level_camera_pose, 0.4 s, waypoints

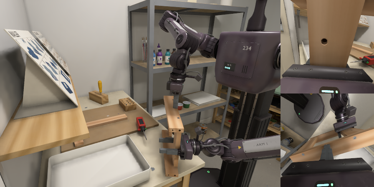R 163 320 674, 0 100 0, -33 0 -94, 0. L 92 462 570, -100 0 8, 8 0 100, 59. Base. Camera 574, 0 36 93, 100 1 0
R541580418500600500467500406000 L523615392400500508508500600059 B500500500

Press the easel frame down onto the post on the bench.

R541583418500600500467500406001 L523616393400500508508500600049
